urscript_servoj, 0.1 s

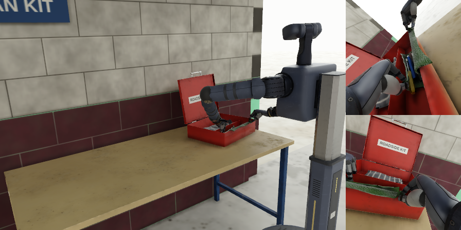R joints 18 55 -52 113 -20 -30 99, 533 -181 110, 45 41 -79, 88 -4 48, 0, tips 16 44 125, 16 59 126, 7 45 63, -10 43 56, -22 42 51. L joints 82 31 -122 82 9 6 63, 585 54 65, 24 -21 -95, -33 90 -28, 0, tips 15 -37 125, 17 -52 126, 7 -45 63, -10 -43 56, -22 -42 51. Torso joints 782. Base. Camera -775 1375 697, 80 -54 -25, -56 -82 -4
servoj([0.3086, 0.9648, -0.8995, 1.9782, -0.3488, -0.5226, 1.7287]) # right
rq_move(255) # right
set_thumb([0.016, 0.044, 0.125]) # right
set_index([0.016, 0.059, 0.126]) # right
set_middle([0.007, 0.045, 0.063]) # right
set_ring([-0.010, 0.043, 0.056]) # right
set_little([-0.022, 0.042, 0.051]) # right
servoj([1.4284, 0.5494, -2.1373, 1.4391, 0.1552, 0.1013, 1.1071]) # left
rq_move(255) # left
set_thumb([0.015, -0.037, 0.125]) # left
set_index([0.017, -0.052, 0.126]) # left
set_middle([0.007, -0.045, 0.063]) # left
set_ring([-0.010, -0.043, 0.056]) # left
set_little([-0.022, -0.042, 0.051]) # left
set_torso([0.782])
set_base([0.000, 0.000, 0.0000])

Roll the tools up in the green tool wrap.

servoj([0.3085, 0.9646, -0.8994, 1.9774, -0.3489, -0.5218, 1.7289]) # right
rq_move(254) # right
set_thumb([0.016, 0.063, 0.117]) # right
set_index([0.019, 0.040, 0.119]) # right
set_ring([-0.010, 0.043, 0.055]) # right
set_little([-0.021, 0.042, 0.051]) # right
servoj([1.4262, 0.5512, -2.1357, 1.4375, 0.1537, 0.1057, 1.1048]) # left
set_thumb([0.017, -0.058, 0.117]) # left
set_index([0.020, -0.032, 0.117]) # left
set_ring([-0.010, -0.044, 0.055]) # left
set_little([-0.021, -0.041, 0.052]) # left
set_base([0.000, 0.000, -0.0002])
